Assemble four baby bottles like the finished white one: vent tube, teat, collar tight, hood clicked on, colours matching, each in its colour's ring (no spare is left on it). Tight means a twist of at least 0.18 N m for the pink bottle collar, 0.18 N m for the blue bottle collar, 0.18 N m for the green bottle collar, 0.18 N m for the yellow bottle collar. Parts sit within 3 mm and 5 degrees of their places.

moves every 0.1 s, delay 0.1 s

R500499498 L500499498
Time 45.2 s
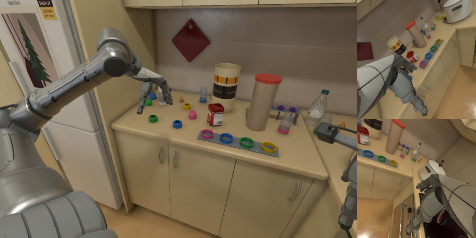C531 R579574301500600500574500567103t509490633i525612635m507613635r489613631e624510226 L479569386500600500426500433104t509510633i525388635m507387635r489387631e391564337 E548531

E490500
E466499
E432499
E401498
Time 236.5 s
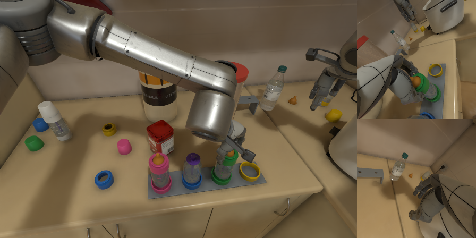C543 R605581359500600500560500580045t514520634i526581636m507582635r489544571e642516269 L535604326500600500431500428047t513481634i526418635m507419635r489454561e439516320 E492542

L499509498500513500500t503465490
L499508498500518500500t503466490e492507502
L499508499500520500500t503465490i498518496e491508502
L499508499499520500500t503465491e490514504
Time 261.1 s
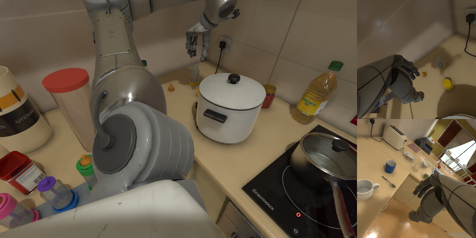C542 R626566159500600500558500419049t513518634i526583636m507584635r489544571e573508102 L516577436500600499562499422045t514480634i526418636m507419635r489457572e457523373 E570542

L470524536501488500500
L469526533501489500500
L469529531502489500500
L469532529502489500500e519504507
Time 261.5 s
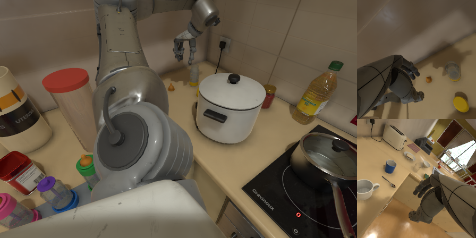C542 R626566159500600500558500419049t513518634i526583636m507584635r489544571e573508102 L503589452500600499575499434045t514480634i526418636m507419635r489457572e462522374 E570542

L471535525501489500500e520510508
L473538521501490500500
L480538515502493500500
L486534509502495500500
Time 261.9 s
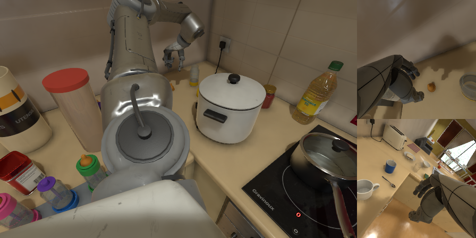C542 R626566159500600500558500419049t513518634i526583636m507584635r489544571e573508102 L491605462500600499585499447045t514480634i526418636m507419635r489457572e471527378 E570542

L492526504501497500500
L496519501501498500500
L498512499
L499507499
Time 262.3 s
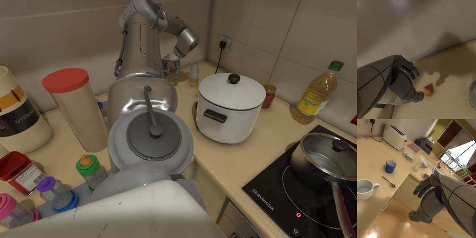C542 R626566159500600500558500419049t513518634i526583636m507584635r489544571e573508102 L488617464500600500587500451045t514480634i526418636m507419635r489457572e475531379 E570542

hold
hold
hold
hold
L500498498
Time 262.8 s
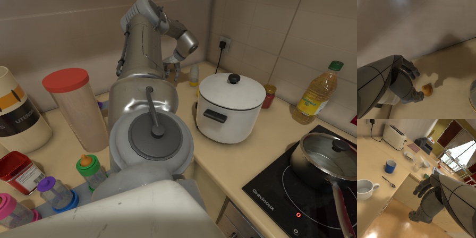C542 R626566159500600500558500419049t513518634i526583636m507584635r489544571e573508102 L488618464500600500587500451045t514480634i526418636m507419635r489457572e475531379 E570542

L501498497
hold
hold
L499506498
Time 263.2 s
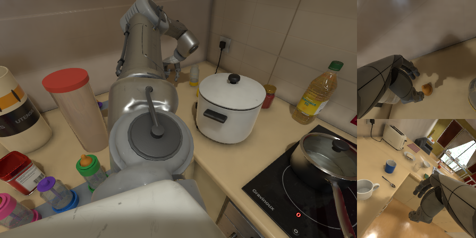C542 R626566159500600500558500419049t513518634i526583636m507584635r489544571e573508102 L488618464500600500587500451045t514480634i526418636m507419635r489457572e475531379 E570542

L499513498
L499518498
L499520498
L498519498
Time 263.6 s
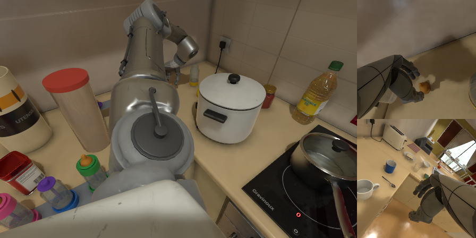C542 R626566159500600500558500419049t513518634i526583636m507584635r489544571e573508102 L488626464500600500587500451045t514480634i526418636m507419635r489457572e478535380 E570542

L499516498t500499500i500503500m500502500
L499511498t501495500i500506500m500506500
L499507499t501492500i500509500m500509500
Lt502490500i500506500m500505500
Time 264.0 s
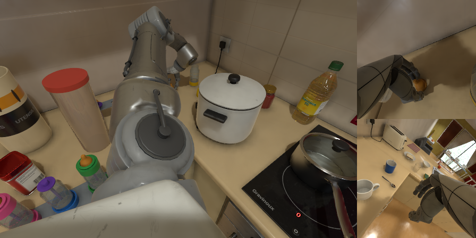C542 R626566159500600500558500419049t513518634i526583636m507584635r489544571e573508102 L488632464500600500587500451036t514476634i526424636m506424636r489457572e480538381 E570542

Lt501497500i500506500m500505500
L500498498t500497500i500504500m500504500
L500499498499500500500m500502500r500500499
Lt500494499i499504499m500502499r500500498
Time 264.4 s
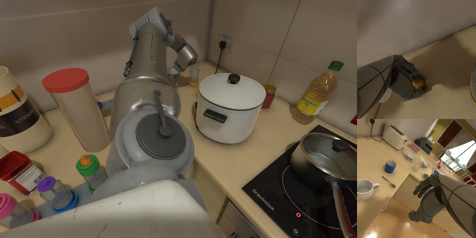C542 R626566159500600500558500419049t513518634i526583636m507584635r489544571e573508102 L488632464500600500587500451026t515471634i526429636m506429636r489457572e480538381 E570542

Lt501490498i499505498m500504498r500500497
Lt500493498i499504498m500503498r500500497
L499498499t500492498i500505499m500504499r500500497
Lt500493498r500500497
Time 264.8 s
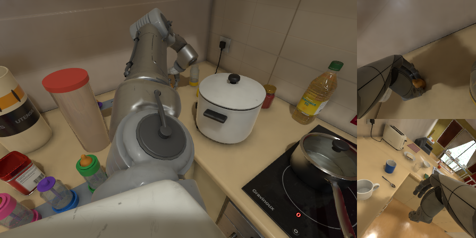C542 R626566159500600500558500419049t513518634i526583636m507584635r489544571e573508102 L488632464500600499587500451023t515469634i525430635m506430634r489456568e480538381 E570542

Lt500493498r500500497
Lt500493499r500500497
Lt500493499m500502499r500499497
R499499499 L499497498t500493499r500499497
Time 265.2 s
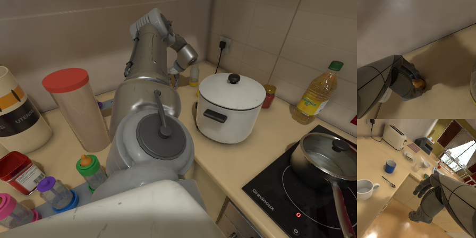C542 R626566159500600500558500419049t513518634i526583636m507584635r489544571e573508102 L488632464500600499587500451022t515469634i526431635m507431635r489456564e480538381 E570542

R495496505 L499490498t500493498m500503499
R490492513 L500481498t500494499m500502500r500499498
R483490523 L504470497500502500500t500495499i499503499r500499500
R477490531 L508462494500505500500t500496499
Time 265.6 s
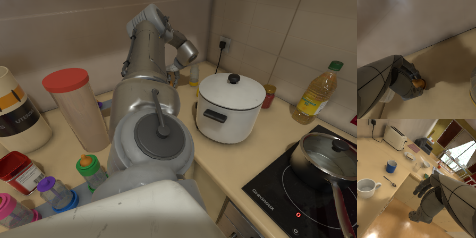C542 R622563165500600500558500419049t513518634i526583636m507584635r489544571e576505106 L489625463500600500586500450022t515469634i526431635m507431635r489455562e477534380 E570542

R472489537 L515457488500506500500t500496499r500500502
R468488540e517472535 L520455482500507500500t500496499m500501500
R466488540e515469539 L524456478500508500500t500495499i500502500
R465488540501499501500e512469542 L525459474500509500500t500495499r500500501
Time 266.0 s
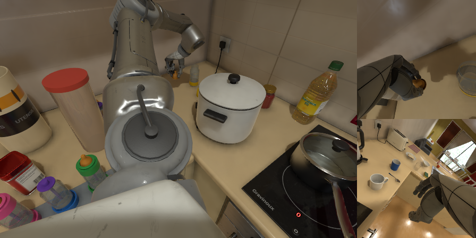C542 R609558183501600500558499419049t513518634i526583636m507584635r489544571e583493120 L497606457500600500580500440022t515469634i526431635m507431635r489455564e467525376 E570542

R465488540e504464546 L526461470499509500500t499496499m500501499
R464487538e500465547 L526463468499508500500t499497499r500501502
R466487534e499472543 L526465466499508500500t499498499i500502499
R471489529501501501500e499479537 L526467464499509500500t499498500r500501502
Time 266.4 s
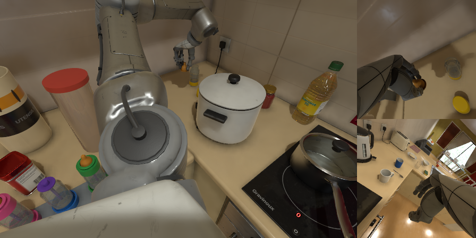C543 R594553200501600499559499419049t513518634i526583636m507584635r489544571e584478139 L509590443501600501572500431023t515470634i526431636m507431635r489456565e459523373 E570542

R479493521e499486528 L527468462499509500500t499496499
R485496513 L526469460499508501500t500492498i499503499m500502499
R491498507 L526470459499508501500t500490497i499504499m500503499r500499498
R495500503 L525471458499508500500t500491498r500500497
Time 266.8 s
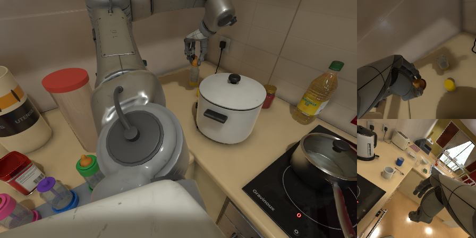C543 R587551207501600500558499419049t513518634i526583636m507584635r489544571e583473149 L520577427500600501562501422022t515469634i526431635m507431635r489456566e456522372 E570542

R497501501 L524473457499508500500t500490498i499506499m500504499r500499497
L524474457499508500500t500490498r500499497
L524475457499507501500t500491498
L523476456499507501500t499493498i500504499m500503499r500499498
